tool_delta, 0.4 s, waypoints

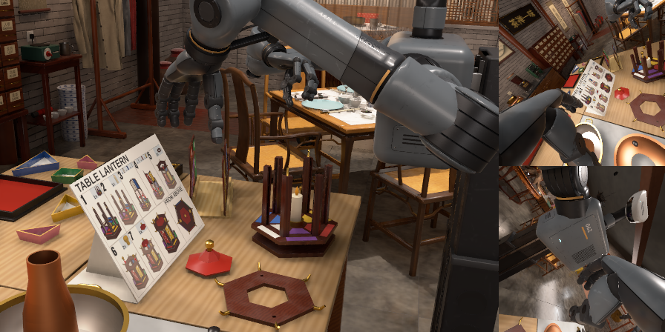R 129 292 1332, 3 79 -61, 67 -47 -57, 40, tips 17 18 123, 26 75 125, 6 75 124, -13 40 67. L -75 238 854, 0 100 -1, 55 -1 -84, 96, tips 17 13 122, 29 -105 124, 6 -107 124, -18 -107 121. Base. Camera 712, 1 33 94, 100 -3 0

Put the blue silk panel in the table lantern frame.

R424457464480448543500t500500500i500500501m500499500r500500500 L500500500t500500500i500499500m500501501r500500500 B500500500
